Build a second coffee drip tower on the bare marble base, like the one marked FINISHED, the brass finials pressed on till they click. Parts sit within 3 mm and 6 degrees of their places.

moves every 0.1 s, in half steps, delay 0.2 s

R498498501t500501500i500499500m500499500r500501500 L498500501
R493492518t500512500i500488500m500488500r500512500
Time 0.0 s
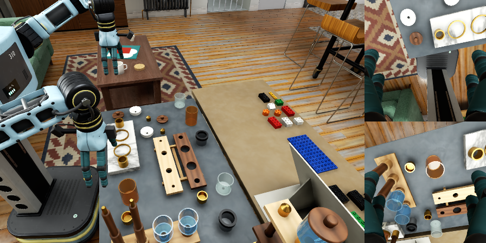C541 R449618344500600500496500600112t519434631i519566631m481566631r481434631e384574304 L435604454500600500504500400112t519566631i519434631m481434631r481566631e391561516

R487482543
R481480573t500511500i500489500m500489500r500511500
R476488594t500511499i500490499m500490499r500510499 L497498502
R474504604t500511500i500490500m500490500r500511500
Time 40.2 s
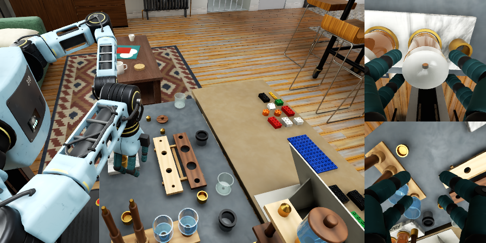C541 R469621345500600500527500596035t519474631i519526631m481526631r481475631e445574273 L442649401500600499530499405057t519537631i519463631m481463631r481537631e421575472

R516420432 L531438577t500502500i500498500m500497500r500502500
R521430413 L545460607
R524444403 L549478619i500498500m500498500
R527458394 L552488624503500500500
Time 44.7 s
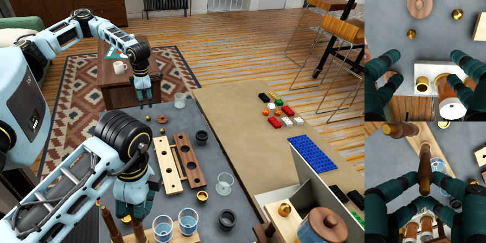C541 R478612312501600500527500596011t519486629i519513630m481505628r481495628e429581259 L461644447500600501530500405061t519538631i519461631m481461631r481539631e400578492

R462434598
R457456614
R454470621501500502500
R451482623i500476487m500480488r500520488e550450565
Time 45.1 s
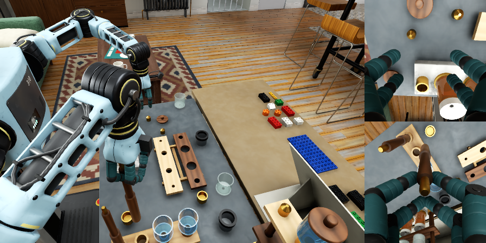C541 R473599327501600499527501596012t519486629i519513630m481505628r481495629e436572266 L461644447500600501530500405061t519538631i519461631m481461631r481539631e400578492

R451488623e548450572
R450494625e545452579
R450500625e544458587
R451508626t500514494i500477488m500481489r500519489e541464592
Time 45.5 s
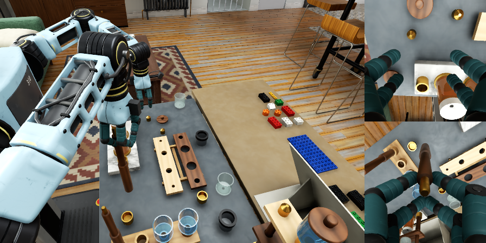C541 R463597351501600499527501596012t519486630i519513630m481505628r481495629e445563278 L461644447500600501530500405061t519538631i519461631m481461631r481539631e400578492

R451518623e537470598
R454530621504500502500e533476598 L497498500
R455540613
R464552588
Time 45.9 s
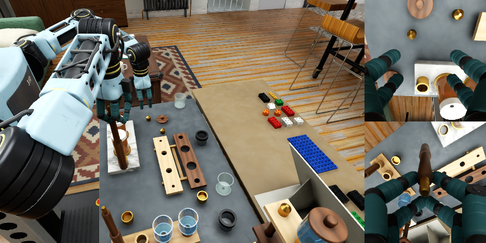C541 R456599370500600498527501596012t519486629i519513630m481505629r481495629e451556296 L461644447500600500530500405061t519538631i519461631m481461631r481539631e400578492

R474556561
R486544531
hold
hold
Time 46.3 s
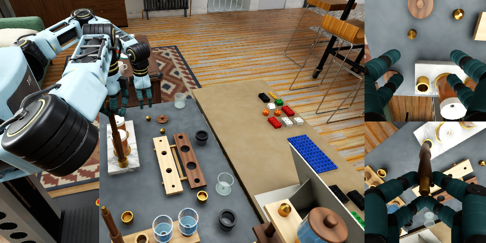C541 R452608383500600499527501596012t519486629i519513630m481505629r481495629e455557307 L461644448500600500530500405061t519538631i519461631m481461631r481539631e400578492

R497500500
hold
hold
R497504500
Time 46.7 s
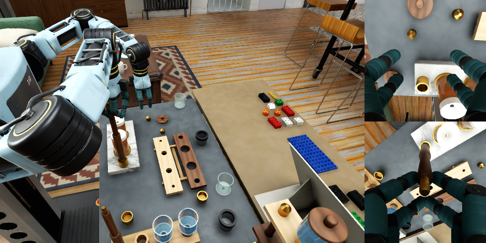C541 R451609383500600500527500596012t519486629i519513630m481505629r481495629e455557307 L461644447500600500530500405061t519538631i519461631m481461631r481539631e400578492

R497508500
R497512500
R497512500
R499514498
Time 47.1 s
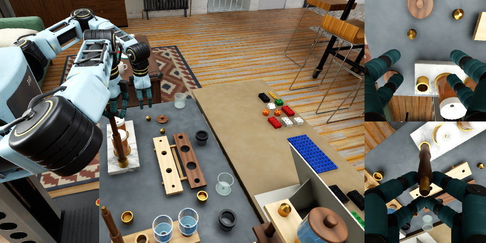C541 R451610383500600500527500596012t519486629i519513630m481505629r481495629e455558307 L461644447500600500530500405061t519538631i519461631m481461631r481539631e400578492

R499514498
R499514498
R496512498
R496512498
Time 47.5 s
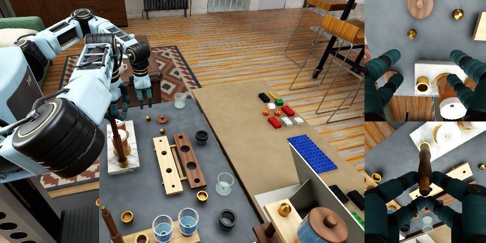C541 R451613383500600500527500596012t519486629i519513630m481505629r481495629e456559307 L461644447500600500530500405061t519538631i519461631m481461631r481539631e400578492

R499512498
R499512498
R499514498
R499514498
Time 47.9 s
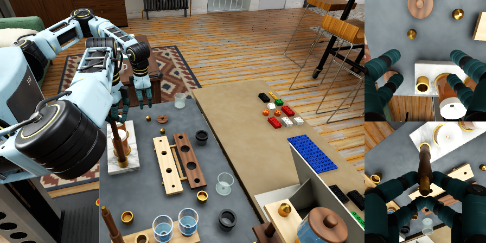C541 R451615383500600500527500596012t519486629i519513630m481505629r481495629e456560307 L461644447500600500530500405061t519538631i519461631m481461631r481539631e400578492

R499514498
R499512498
R499512498
R499510498
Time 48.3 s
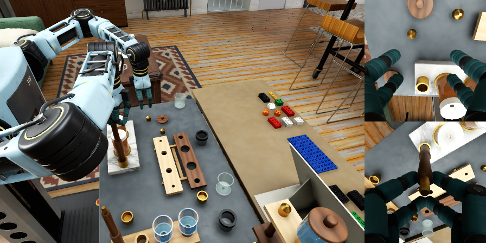C541 R451618383500600500527500596012t519486629i519513630m481505629r481495629e457561307 L461644447500600500530500405061t519538631i519461631m481461631r481539631e400578492

hold
R496502498
hold
hold
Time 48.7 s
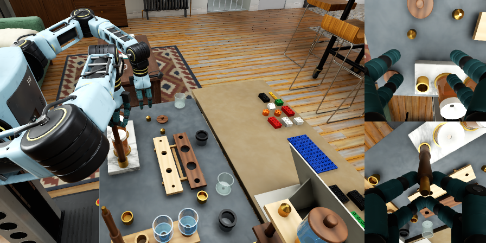C541 R451619383500600500527500596012t519486629i519513630m481505629r481495629e457561307 L461644447500600500530500405061t519538631i519461631m481461631r481539631e400578492

hold
R499502498t500509497i500485494m500488494r500512494
Rt500501499i500497499m500498499r500502499
Rt500498500i500502500m500502500r500498500
Rt500496500i500504500m500504500r500496500
Rt500494500i500506500m500510500r500490500
Rt500493501i500507500m500512501r500488501
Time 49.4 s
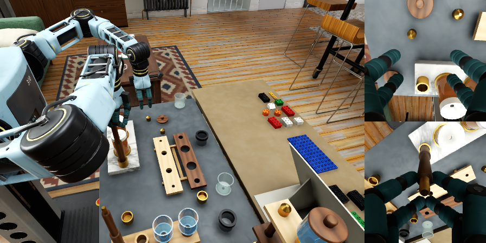C541 R451619383499600500527500596018t519482630i519516630m481508629r481491629e457561307 L461644447500600500530500405061t519538631i519461631m481461631r481539631e400578492

R499498498t500497501i500504501m500511502r500489502
Ri500502501
Rm500504501r500496501
hold
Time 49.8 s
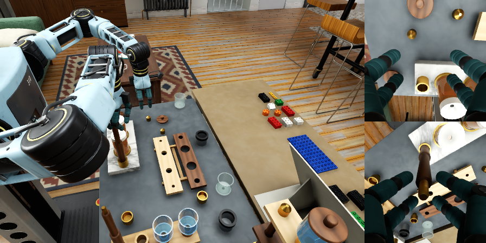C541 R451619383500600500527500596028t519478631i519521631m481519631r481481630e457561307 L461644447500600500530500405061t519538631i519461631m481461631r481539631e400578492

Rm500502500
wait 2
R499466498e492482499 L493486523
R499432496500498500500e486470498 L486474551
R501408484500492500500 L478470580
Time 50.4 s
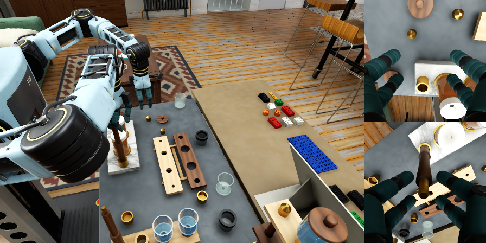C541 R451619383500600500527500596027t519478631i519522631m481522631r481479631e457561307 L461644448500600500530500405061t519538631i519461631m481461631r481539631e399578492

R502408463500484500500 L473476596
R509432430500476500500 L472486602
R516458399500468500500t500496500i500504500m500504500r500496500 L472494605
R519480380498464501500e471528396 L472502605501500502500
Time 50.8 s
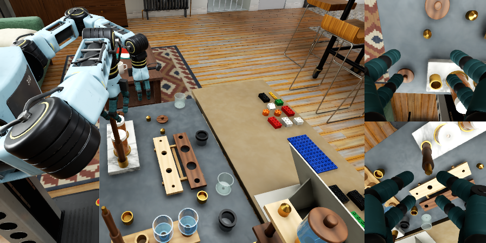C541 R452603378500600501519499598027t519478631i519522631m481522631r481479631e454557301 L457639464501600500530499405061t519538631i519461631m481461631r481539631e388579497

R518488373497462500500m500503500 L474510604
R518494373497462500500 L477520585
R518496373497462500500 L482528565
R520498371497462500500 L490522536
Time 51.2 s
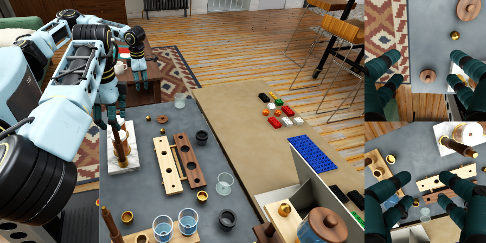C541 R456600357500600501497499600035t519474631i519525631m481525631r481475631e448563283 L453641482500600499530499405061t519538631i519461631m481461631r481539631e378582500

R520500371497462500500 L494512515
R520500371497462500500
R518502373497462500500
R518508373497464500500
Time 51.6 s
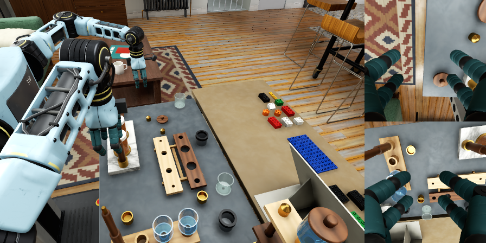C541 R459600338500600502477499597035t519474631i519526631m481526631r481475631e438572267 L451644486500600500530500405061t519538631i519461631m481461631r481539631e376583501

R517516378497464500500
R513530402496472501500
R509540433496480501500
R503534465
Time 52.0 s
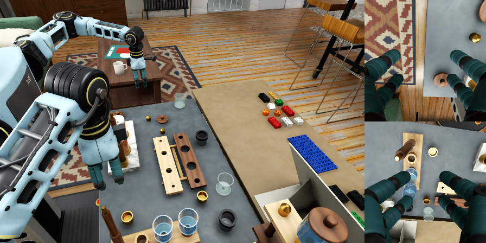C541 R463602315500600502455498589035t519474631i519526631m481526631r481475631e425581257 L451644486500600500530500405061t519539631i519461631m481461631r481539631e376583501

hold
R498506497499498498500
hold
hold
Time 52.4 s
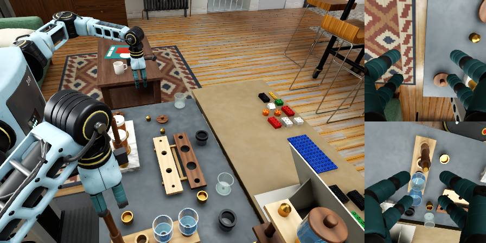C541 R464606311499600500451499587035t519474631i519526631m481526631r481475631e422583255 L451644486500600500530500405061t519538631i519461631m481461631r481539631e376583501

R498522501499500498500
R498544501
R498562501
R497566500t500504500i500495500m500496500r500504500
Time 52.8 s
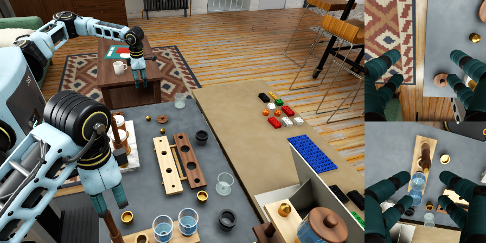C541 R464610311500600500450500587035t519474631i519526631m481526631r481475631e421584255 L451644486500600500530500405061t519538631i519461631m481461631r481539631e376583501

R497558500
R497544500t500501500i500499500m500499500r500501500
R497526500t500505499i500490498m500490498r500509498
Rt500499500i500499500m500499500r500501500
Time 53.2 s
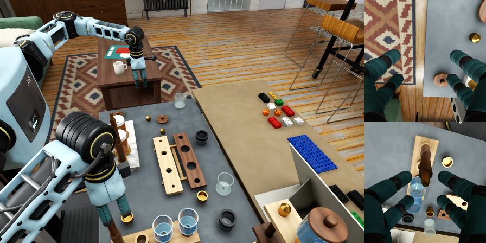C541 R464620311500600500450500587028t519478631i519522631m481523631r481478631e418586254 L451644486500600500530500405061t519538631i519461631m481461631r481539631e376583501

Rt500506499i500490497m500491498r500509498
Rt500503501i500497501m500498501r500502501
Rt500508501i500497501m500497501r500503501
Rt500503501i500498501m500498501r500502501
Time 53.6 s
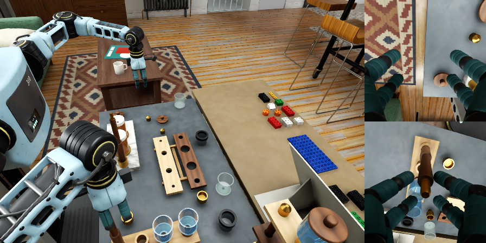C541 R463622311500600500450500587019t519481630i519516630m481517630r481483630e417587253 L451644486500600500530500405061t519539631i519461631m481461631r481539631e376583501

Rt500499500i500502500m500496500r500503500
Rt500509496i500483493m500485494r500514494
Rt500520490i500470483m500473485r500527485
Rt500524487i500465478m500470480r500531480
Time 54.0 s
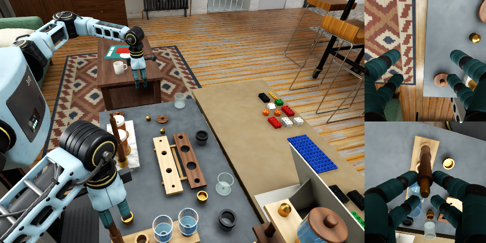C541 R463622311500600500450500587017t519483631i519516631m481514631r481486631e417587253 L451644486500600500530500405061t519538631i519461631m481461631r481539631e376583501

Rt500522489i500468481m500478486r500522486
hold
Rm500479487r500521487
hold
Rt500521490
R500494500i500469482
R499462498
R501428504500502500500
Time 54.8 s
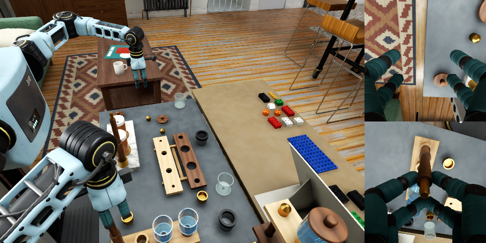C541 R464622311500600500450500587012t519486630i519513630m481505627r481495627e417587253 L451644486500600500530500405061t519538631i519461631m481461631r481539631e376583501

R514408522499512498500
R530410545499524498500t499520491m500480488r500520488e572450538
R545430574500534500500e590444554
R553450598500540500500e594436569
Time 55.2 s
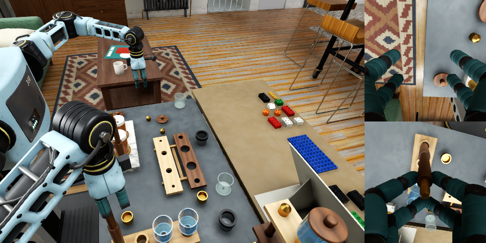C541 R467607316501600500458500591012t519486630i519513630m481505627r481495627e425582257 L451644486500600500530500405061t519539631i519461631m481461631r481539631e376583501

R552468614500542500500e595444581
R550478621499544498500e588448589
R541484625502544499500e579452596
R535486627502542499500
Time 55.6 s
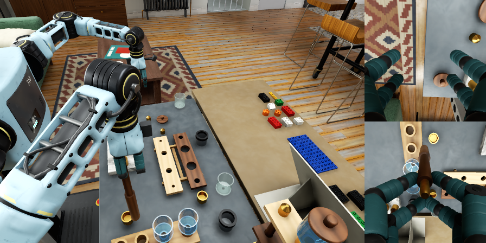C541 R476601335499600498482501598012t518486630i519513630m481505627r481495627e441572270 L452644486500600500530500405061t519538631i519461631m481461631r481539631e376583501

R527486630503542498500t501520491i500470483m500481488r500519488
R518488632502542496500
R510490634502544496500
R501490633502544499500e532468614
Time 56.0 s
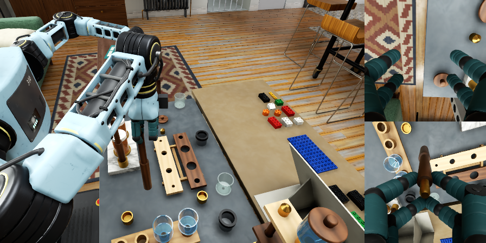C541 R481599355499600499505501600012t519486630i519513630m481505627r481495627e452565288 L452644486500600500530500405061t519538631i519461631m481461631r481539631e376583501

R491490633502544499500
R483490632503542498500
R472492630503542498500 L499498498
R465494628503542498500e497480614
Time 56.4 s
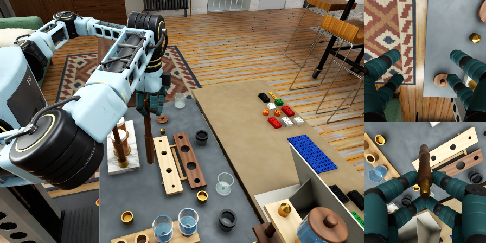C541 R480597378499600498530502595012t519486630i519514630m481505627r481495627e457559308 L451644487500600500530500405061t519539631i519461631m481461631r481539631e376583501

R454494624502544499500e487480614
R444494621503544498500e480484609
R435496616503544498500e474488604
R427500612503542498500e467492601
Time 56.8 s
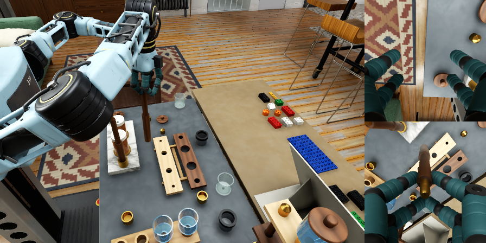C541 R472596403500600498557502582012t519486630i519514630m481505627r481495627e455556328 L452644487500600500530500405061t519538631i519461631m481461631r481539631e376583501

R418504603502542499500e462494595
R410506600502542499500e457498589
R401512591503544500500e455496583
R395518581503544500500
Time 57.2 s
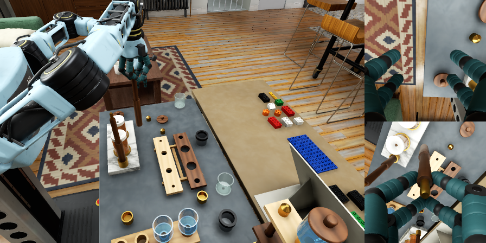C541 R460596419500600498574501568012t519486630i519514630m481505627r481495627e448554345 L452644487500600500530500405061t519538631i519461631m481461631r481539631e376583501

R391530569503542500500
R393542557503540500500
R412554540503530500500t499519492r500519489
R437556523
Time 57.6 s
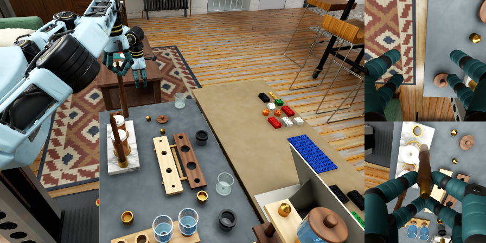C541 R441601433500600499588501547012t519486630i519514630m481505627r481495627e441554357 L451644487500600500530500405061t519539631i519461631m481461631r481539631e376583501

R467542510
Rm500482489r500518489
Rt501518492i500471484
Rm500483490r500517490
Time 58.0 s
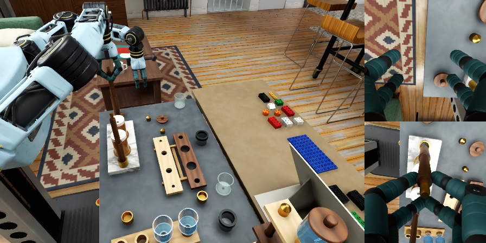C541 R434609436500600499592501540012t518486630i519513630m481505627r481495627e440557360 L452644487500600500530500405061t519538631i519461631m481461631r481539631e376583501

Ri500472485
R498498497
hold
R496498495
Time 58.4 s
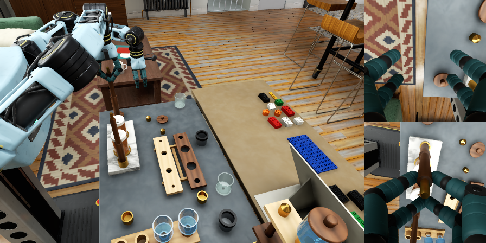C541 R434609436499600499591501540012t519486630i519514630m481505627r481495627e440557360 L452644487500600500530500405061t519539631i519461631m481461631r481539631e376583501

R498498494
Rt499517493m500484491r500516491
hold
hold
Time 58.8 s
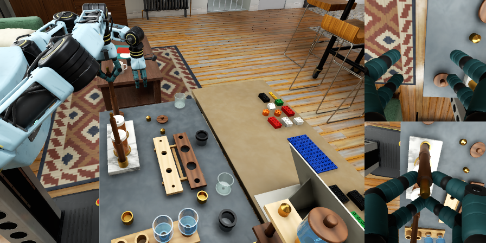C541 R433609436499600500591501540012t519486630i519514630m481505627r481495627e440557359 L452644487500600500530500405061t519538631i519461631m481461631r481539631e376583501

hold
R500502500i500473486
R503506500
R503510500
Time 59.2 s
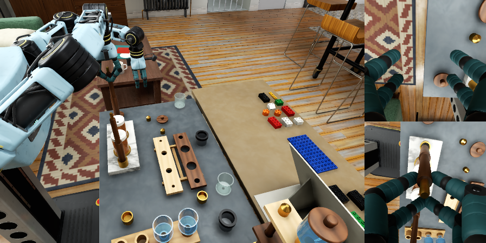C541 R434609436499600499591501540012t518485630i519514630m481505627r481495627e440557359 L452644487500600500530500405061t519538631i519461631m481461631r481539631e376583501

R502512499t501516493i499473486m500485491r500515492
R498512497
R498512497
R498512497
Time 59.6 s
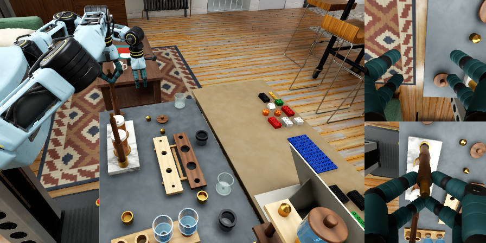C541 R434611436499600499591501540012t519485630i519514630m481505627r481494627e441558360 L452644487500600500530500405061t519539631i519461631m481461631r481539631e376583501

R499514498
R499514498
R498514497
R499512496
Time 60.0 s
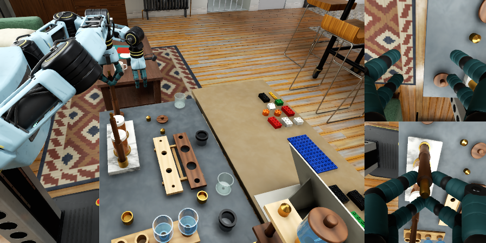C541 R434614436499600499591501540012t519485630i519514630m481505627r481494627e441559360 L452644487500600500530500405061t519538631i519461631m481461631r481539631e376583501

R499512496
R499512496
R498512497
R499512498
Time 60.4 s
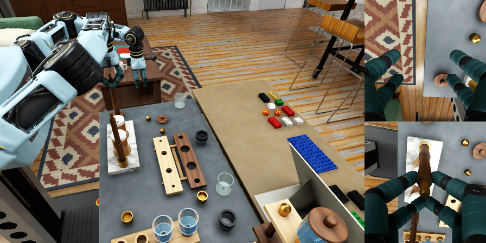C541 R434616436499600499591501540012t519485630i519514630m481505627r481494627e442560360 L452644487500600500530500405061t519539631i519461631m481461631r481539631e376583501

R499512498
R498512497
R498508497
hold
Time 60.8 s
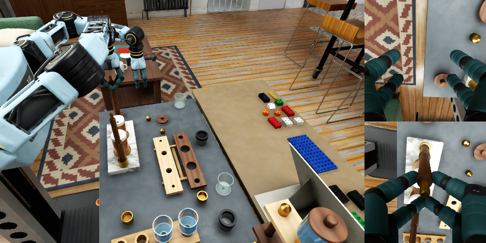C541 R434619436499600499591501540012t519485630i519514630m481505627r481494627e442561360 L452644487500600500530500405061t519538631i519461631m481461631r481539631e376583501

hold
Rt500511495i500481491m500489494r500511494
Rt500503499i500494498m500497499r500503499
Rt500499500i500501500m500501500r500499500
Rt500497500i500504500m500503500r500497500
Rt500495500i500506500m500506500r500493500
Rt500493500i500507500m500511502r500490502
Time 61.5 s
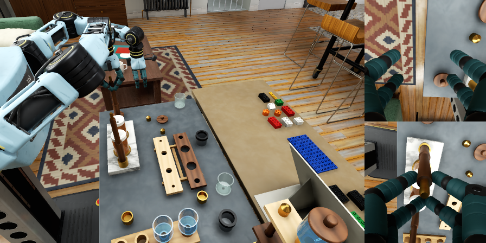C541 R434619436499600500591501540018t519483630i519516631m481508628r481492628e442561360 L452644487500600500530500405061t519538631i519461631m481461631r481539631e376583501

Rt500496501m500511503r500489503
Ri500503501m500509503r500491503
Ri500501500m500506501
Rm500504501
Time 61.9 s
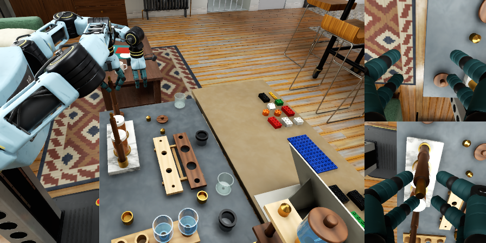C541 R434619436499600500591501540029t519478631i519522631m481519631r481481630e442561360 L452644487500600500530500405061t519538631i519461631m481461631r481539631e376583501

Rt499500500r500498500
hold
Rr500499500
hold
R498492497
R498462497
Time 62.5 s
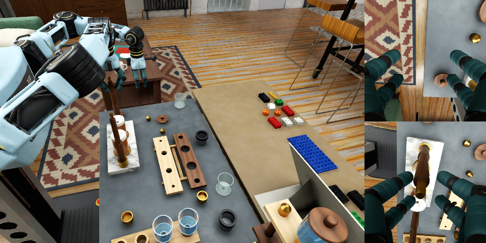C541 R434619436499600499591501540029t518478631i519522631m481522631r481478631e442561360 L452644487500600500530500405061t519538631i519461631m481461631r481539631e376583501

R502432493
R516418478
R534428459
R554458433e529478440
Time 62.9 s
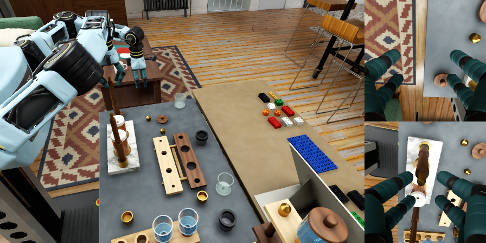C541 R436608434499600500591501540029t518478631i519522631m481522631r481478631e442558358 L451644487500600500530500405061t519538631i519461631m481461631r481539631e376583501

R569486416t500493500i500507500m500508500r500492500e540486424
R579508406t500481500i500519500m500520500r500480500
R581518405499500498500t500480500i500521500m500521500r500479500
R581524405
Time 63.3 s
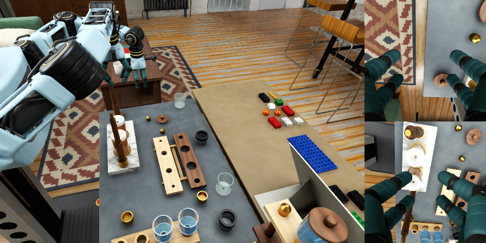C541 R446605423499600500591500540042t518470632i519528631m481528631r481472631e448555346 L452644487500600500530500405061t519538631i519461631m481461631r481539631e376584501

R581528405
R581534405e530518414
R579540406e523520419
R576548409e520524424
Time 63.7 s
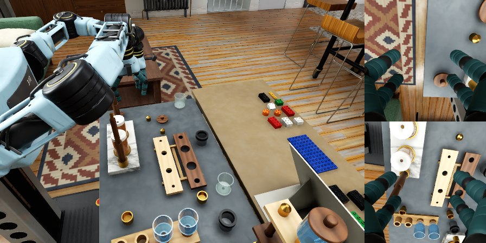C541 R461610407500600501591500541071t518457631i519544631m481543631r481457631e455558330 L452644487500600500530500405061t519539631i519461631m481461631r481539631e376584501

R569554416
R553558434
R537556454
R519536475
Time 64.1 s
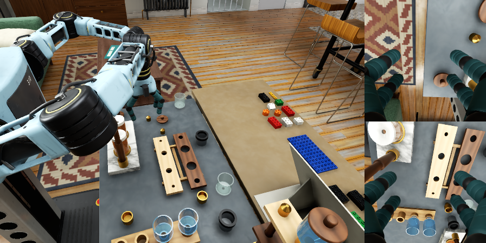C541 R474620392500600500591500541071t518456631i519544631m481543631r481457631e459562317 L452644486500600500530500405061t519538631i519461631m481461631r481539631e376583501

hold
R499504496
hold
hold
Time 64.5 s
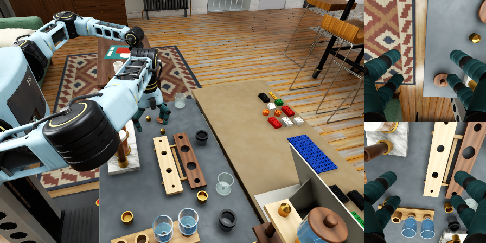C541 R476624390500600500591500541071t518456631i519544631m481543631r481457631e460565315 L452644487500600500530500405061t519539631i519461631m481461631r481539631e376583501

B501500500
B509500500
B522499501
B533498502
